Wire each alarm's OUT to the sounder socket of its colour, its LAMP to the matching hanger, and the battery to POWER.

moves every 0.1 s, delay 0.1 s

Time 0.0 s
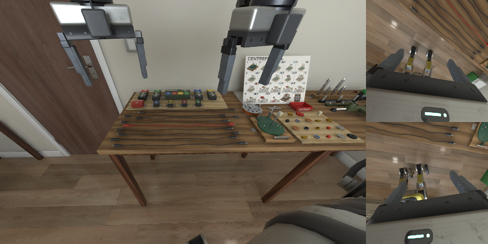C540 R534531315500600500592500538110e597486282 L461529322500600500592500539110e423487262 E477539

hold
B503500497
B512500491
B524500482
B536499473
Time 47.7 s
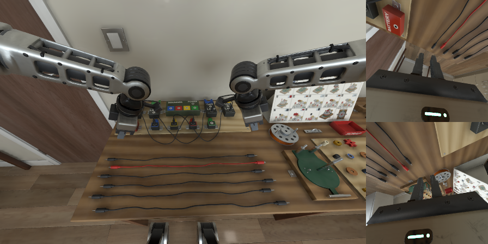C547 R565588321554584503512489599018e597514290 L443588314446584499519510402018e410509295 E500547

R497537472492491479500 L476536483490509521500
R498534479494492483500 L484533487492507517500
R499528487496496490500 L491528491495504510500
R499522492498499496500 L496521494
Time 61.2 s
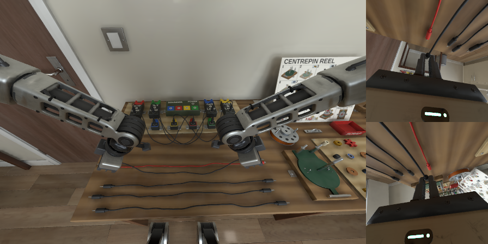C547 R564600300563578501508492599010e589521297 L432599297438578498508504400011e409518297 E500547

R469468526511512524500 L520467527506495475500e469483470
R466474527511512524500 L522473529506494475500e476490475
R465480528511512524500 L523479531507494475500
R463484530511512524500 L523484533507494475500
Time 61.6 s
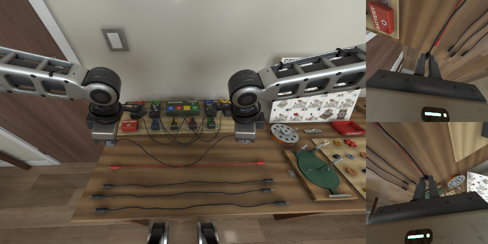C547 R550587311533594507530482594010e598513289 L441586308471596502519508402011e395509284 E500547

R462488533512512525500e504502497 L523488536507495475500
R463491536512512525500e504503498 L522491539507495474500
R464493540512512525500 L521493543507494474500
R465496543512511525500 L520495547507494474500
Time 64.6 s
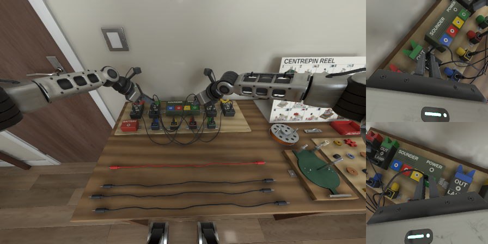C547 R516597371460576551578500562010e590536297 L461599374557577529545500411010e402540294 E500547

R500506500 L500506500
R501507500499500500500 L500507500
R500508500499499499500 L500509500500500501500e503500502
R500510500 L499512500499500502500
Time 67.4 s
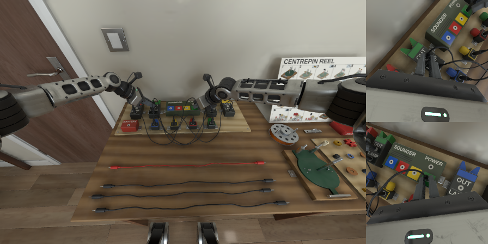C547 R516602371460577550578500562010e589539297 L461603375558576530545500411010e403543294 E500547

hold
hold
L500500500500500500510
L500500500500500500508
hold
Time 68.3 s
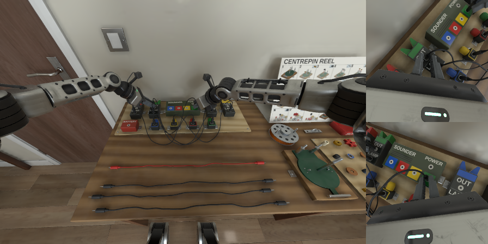C547 R516602371460577550578500562010e589539297 L462603375558576530545501411018e403543294 E500547

L504489502
L505488502
L504491501
L502495501
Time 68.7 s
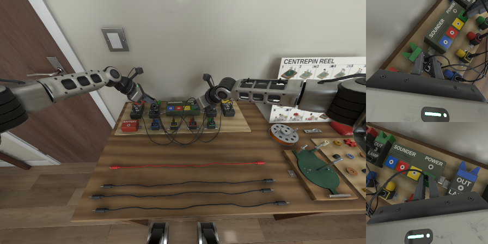C547 R516602371460577550578500562010e589539297 L463598376558576529544500410018e404541295 E500547

hold
hold
hold
L500500500500500500482
hold
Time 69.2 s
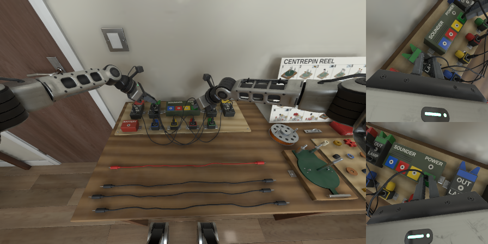C547 R516602371460577550578500562010e589539297 L464597376558576529544500410018e404540295 E500547

hold
hold
L500501500499500500500
L500504500499500501500
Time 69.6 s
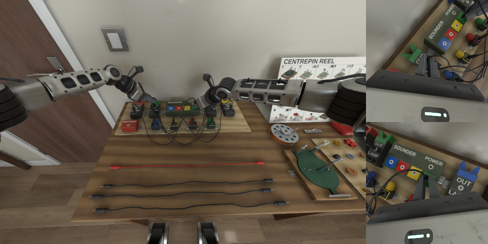C547 R516602371460577550578500562010e589539297 L464597376558577529544500410006e404540295 E500547

L500510499498500502500
L499518499498500504500
L499524499497500505500
L498527498497500505500
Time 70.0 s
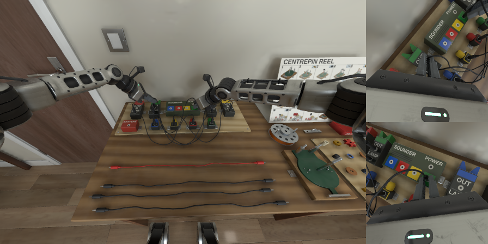C547 R516603372460577550578500562010e589539298 L464598376556578528544500410006e405540296 E500547

L498529498497500505500
R499501500 L498527499497500505500
L498528499
hold
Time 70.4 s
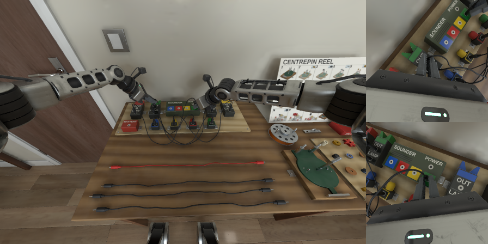C547 R516603372460576551579499562010e588540298 L464599377554580527545501411006e407540298 E500547

L498525498498500502500
L498519498499500500500
L499513499499500499500
L499506499500500498500e497501498
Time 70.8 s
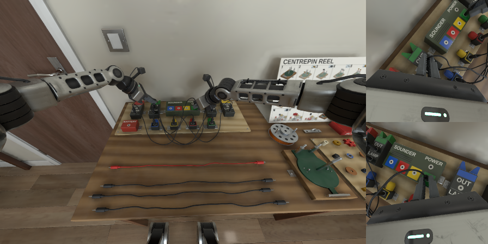C547 R516602372460576551578500562010e588540298 L463599376555578528545501411006e406541297 E500547

L500502499500500498500
L500502499500500499500
hold
hold
R500501500500500500510 L500502499499500500512
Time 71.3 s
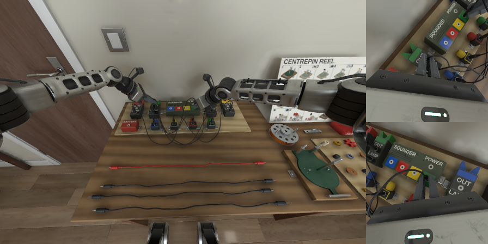C547 R516602371460577550578500562010e589539297 L463599376557577529545500411006e405541295 E500547

R499501500500500500508
hold
hold
R502496499 L498496499
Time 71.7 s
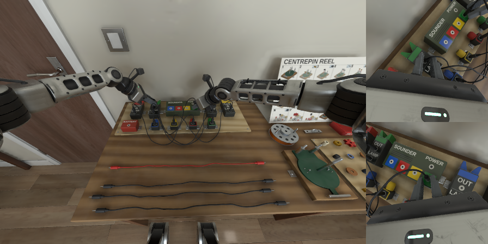C547 R516603371460577550578500562018e589539297 L464600375557577528545500411018e405541295 E500547

R505488495 L494489497
R509478491499499499500 L490481494500500502500
R512469487497496494500 L488473490499502506500
R514464484495494488500 L487471487497503512500
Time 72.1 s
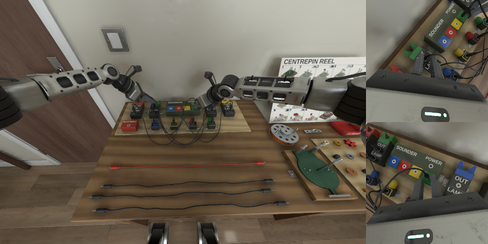C547 R518598369460577549578500563018e592537296 L461595374556578528545500411018e402538294 E500547

R515465481492491482500e502483500 L487473483495504519500e501465500
R518469478489489477500e493467502 L487477479494505523500e506463502
R522474474488488476500e490461502 L488480474493506525500
R525475472489488476500 L488483469493506525500
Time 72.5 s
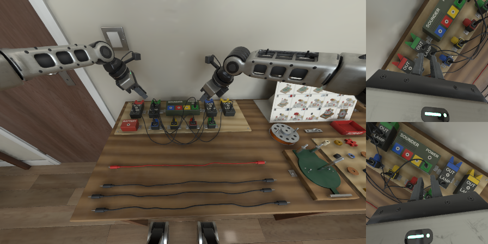C547 R524583361475590536569490572018e593525295 L456583367537591520539505408018e401524293 E500547

R528483466489488475500 L488489463493506525500
R531487463489488475500 L488494458493505525500
R533494458488488475500 L488499452493505525500
R535501454488488475500e503486494 L488504447493506525500e505481496
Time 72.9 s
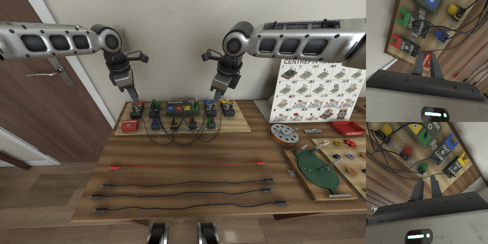C547 R535575347504598519550481585018e591514294 L450578352503599510529509405018e403513292 E500547

R537508451489489476500e505489493 L489511442493506525500e507483498
R538515449489489476500e506494494 L490516440493505524500e510490503
R536521448489489477500 L491520439493505523500e514495507
R533526448490490478500 L491524440493505522500e520500512
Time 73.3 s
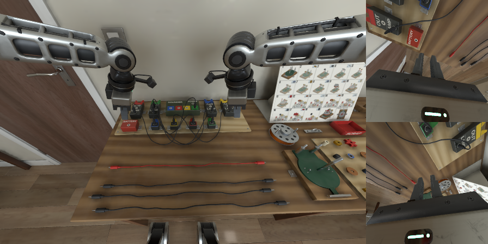C547 R548577330531595508531482593018e594510291 L446581332471596503519509402018e405507291 E500547

R531530449490490479500 L492527441494505522500e526506517
R528532450490490479500 L493529443494505521500e533514521
R524534452491491480500 L494530445494504520500e539522523
R519535455492492482500 L495530450495503518500
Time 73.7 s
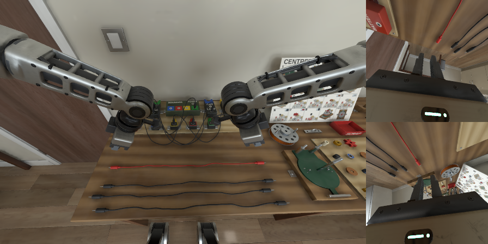C547 R563590305562579502509491599018e593514293 L441593304439579499508505400018e416509298 E500547

R513533460494494487500 L497528457496503513500
R508529468496496492500 L499524466497502508500
R504521477 L500518476
R501514486 L501512485
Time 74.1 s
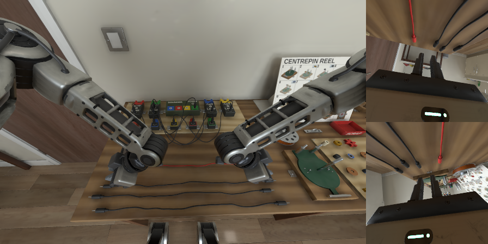C547 R570604288576565502498499600018e585526299 L440604285424565498503501400018e431521305 E500547

R500507493
L500501498
L500500500
hold
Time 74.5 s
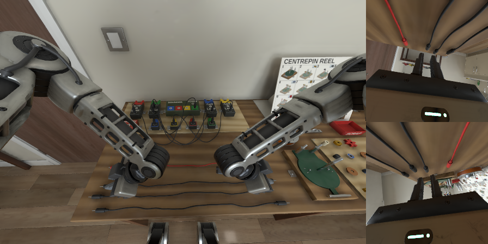C547 R570608284577564502498500600018e583530300 L440607281423564498503500400018e432525306 E500547

R501502501 L498503500
R506507501 L494508500
R509513501 L491513500500499500500
R510515501 L490515500
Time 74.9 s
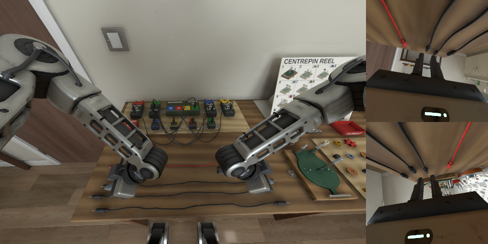C547 R572609285577564502498500600018e584530300 L438610281424564498503500400018e432526306 E500547

R510514501 L490514500
R508511500 L492511500
R505507500 L495507500e493508499
R502503500 L498503500
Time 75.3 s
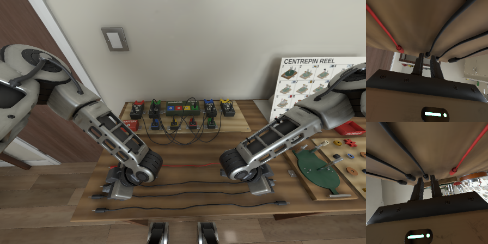C547 R575615285577564502498500600018e586533299 L435615281424564497504500400018e430530305 E500547

hold
hold
R500500500499500500482 L500500500500500500482
hold
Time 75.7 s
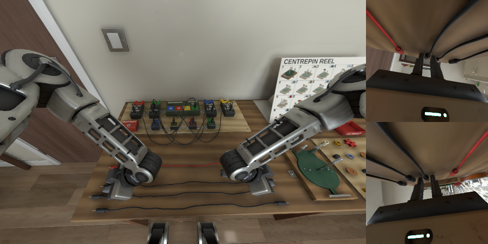C547 R576616285577564502498500600017e586534299 L434616281424564497504500400018e428531305 E500547

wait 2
R500499501
R499492504501501501500 L501493504
R497482509501501502500 L503483510501499498500
R493469517502502508500 L508470518504496492500
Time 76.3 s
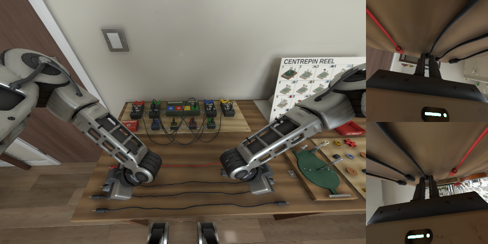C547 R575614285576565501498500600010e587532299 L434615282424564497504500400010e428530305 E500547

R488458524503504516500 L513459525508492485500
R483455528504505522500 L519456530511490480500
R480459531505505525500 L524460532513489477500
R478466533505505526500e529479468 L528467534513488477500
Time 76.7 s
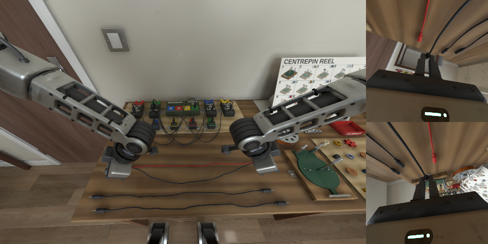C547 R571598295561579501504496600010e599518290 L440599292438579498515509401010e415514299 E500547

R477471534505506526500 L531473536513488477500
R476477535505506526500 L534478537513488476500e484490486
R475482536505505526500 L535482538513488476500
R475487538505505526500 L536487540513488476500
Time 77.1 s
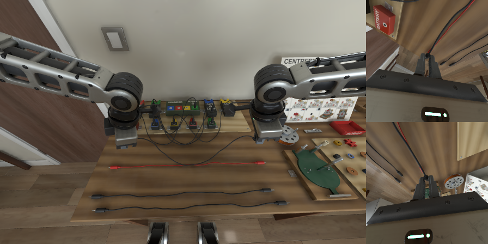C547 R561585309527596504515492599010e609512278 L453587306469595506537518409010e405507291 E500547

R474491541505506526500 L535491541513488476500
R475493544505506526500 L534493544514489476500
R476495547505506526500 L533495547514489476500
R477497551505506526500e497514508 L531497551513488476500e499513504
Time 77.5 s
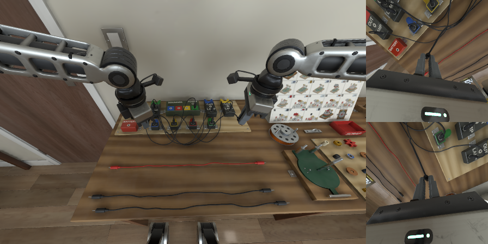C547 R551581324494599509524492597010e612516277 L466582321497598519556518419010e402510290 E500547

R478498556505505526500e493515512 L528498554513488476500
R480499560506505526500e489519516 L523499558513488477500
R483501563505506525500 L519500560513489477500
R488502561504505518500 L513501556510492483500
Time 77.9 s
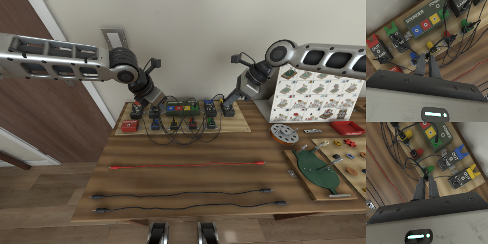C547 R541579350455587520535497594010e609523282 L480580347527587542576508435010e402516292 E500547

R492502554502502510500 L506502548506496491500
R494501540501501504500 L503501536503498496500
R496502526 L501502524
R498501513 L501501512500500500500
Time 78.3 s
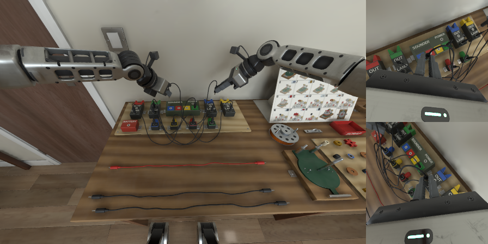C547 R538579373441576525540501592010e598531292 L484580367538576552581500442010e406523296 E500547

L500501505
R499501500
hold
hold
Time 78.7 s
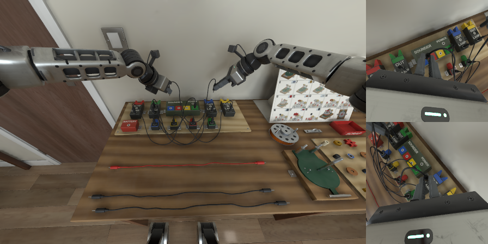C547 R538579376441577526540500592010e594532295 L484580371538576552581500442010e408524297 E500547

R500500500
hold
R500503500 L500502499e502497501
R501510501 L499508499
R502518501500499501500 L499516499
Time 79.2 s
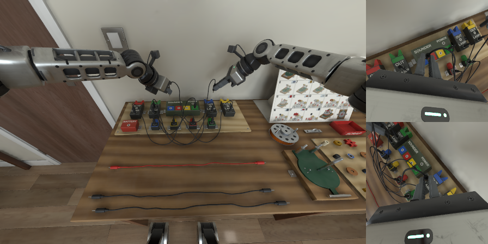C547 R538579376441577525540500592010e594532295 L484581371538577552581500442010e408524297 E500547

R501527501e497511501 L499524500
R500532500 L500528500
R500531500 L500527500
R501527500 L500523500
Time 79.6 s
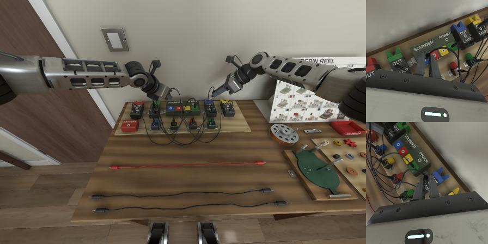C547 R538588377440576525539501592010e593537295 L484588370538577552581500442010e409528298 E500547

R500520500 L500517500
R500514500 L500512500
R500509500 L500508500
R500507500 L500506500
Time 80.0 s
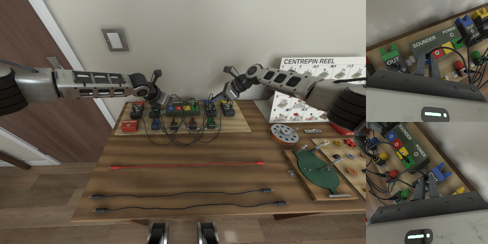C547 R538599377440576525539501592010e591542295 L484598370538576552581500442010e410532299 E500547

R500506500 L500506500
R500507500500500499500 L500507500499500500500
R500509500 L500508500499500501500
R501511500499500498500 L500511499498500501500
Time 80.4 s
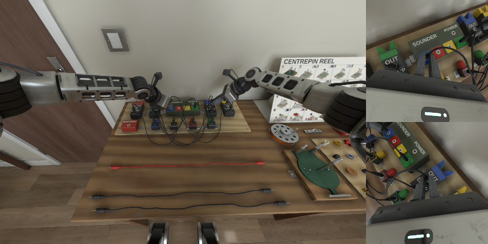C547 R538602377440576525539500592010e591544296 L484600371538577552581500442010e410534299 E500547

R501514500498500497500 L499514499497500502500e506501503
R501515500498500496500 L499516499496500502500
R502517499498500496500 L499518499496500503500
R502516499 L499517498
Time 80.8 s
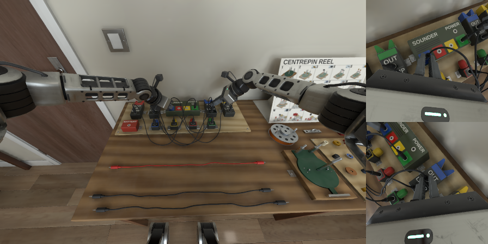C547 R538604377442578524539500592010e589545297 L484603371537578551581500442010e412534300 E500547

R502518499498500496500 L499518498496500503500
L499519498
hold
R502517500497500498500 L499517498496500502500
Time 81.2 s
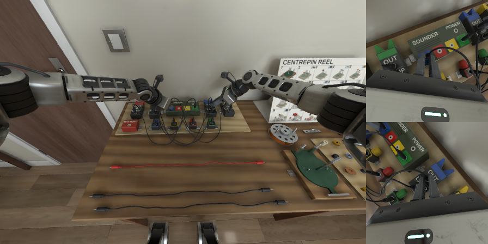C547 R538605378443578525540499592010e589545298 L484603372536578551581501442010e412535301 E500547

R501513500498500499500 L499513499497500501500
R501508500499500500500 L500509499499500500500
R501504500500500500500 L500505499500500499500
R500501500500500501500 L500502499
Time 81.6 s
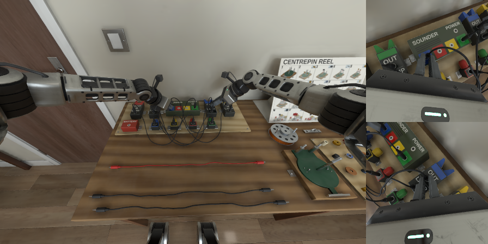C547 R538604378442577525539500592010e590545297 L484603371537577552581500442010e411535300 E500547

Re500496502
hold
hold
hold
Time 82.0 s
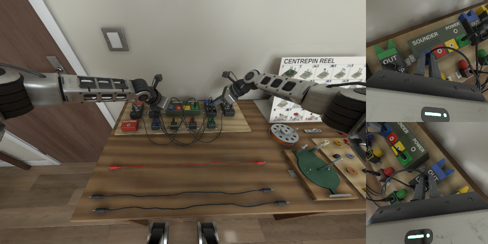C547 R538604377440576525539500592010e590544296 L483602371538577552581500442010e411534299 E500547

R500501500500500500510 L500502500500500500510
R500501500500500500508 L500502500500500500508
L500501500
hold
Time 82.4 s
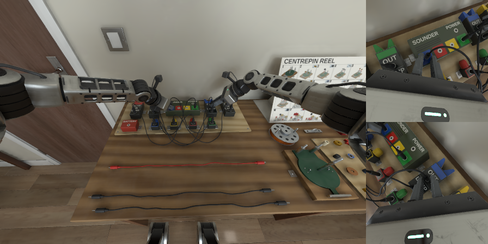C547 R538604377441576525539500592019e590544296 L483603370538577552581500442018e411535299 E500547

R502497499 L499496498
R506490497 L496489495
R510480495500500498500 L493479491499501502500
R513470492499499494500 L491469487497503505500
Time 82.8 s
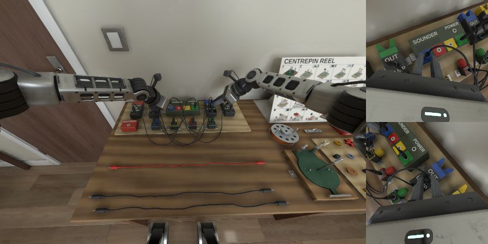C547 R540602376441577525539500592018e592543295 L482600369537577552581500442018e409534298 E500547

R513465488498497489500 L488465484495505510500e494468495
R513466485496496483500 L486467481492508517500
R513471482495495478500 L484470479489511521500
R512475478495494476500 L483472475487512522500
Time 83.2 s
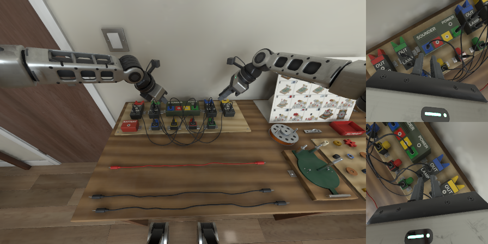C547 R545588370456587520535497594018e596532293 L477586362527587542575509434018e406522296 E500547

R512477472496494475500e498465497 L480474471487512522500
R513481467496495475500e499468495 L477478467488512523500
R514486462496495476500e500472494 L474484463488512523500
R514493457495495476500e501475492 L472490459488511523500
